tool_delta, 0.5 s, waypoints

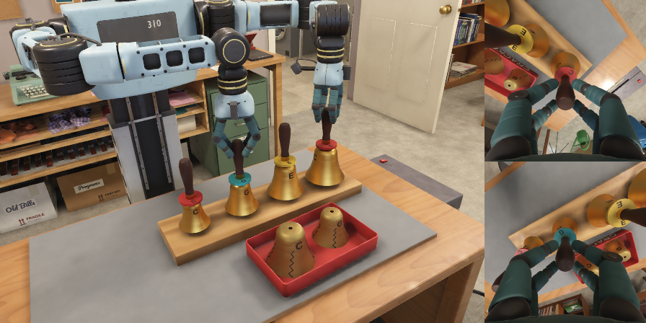R -35 383 741, 0 100 1, 100 0 2, 17, tips 19 -17 131, 19 17 131, -19 17 131, -19 -16 131. L 186 366 857, 0 100 0, 39 0 92, 18, tips 18 17 131, 19 -17 131, -19 -17 131, -19 17 131. Base. Camera 599, -3 49 87, 100 6 0

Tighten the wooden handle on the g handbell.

R501500500500500506483t500510500i500490500m500491500r500511500 L501500500500500506483t500490500i500512500m500507501r500490500 B500500500
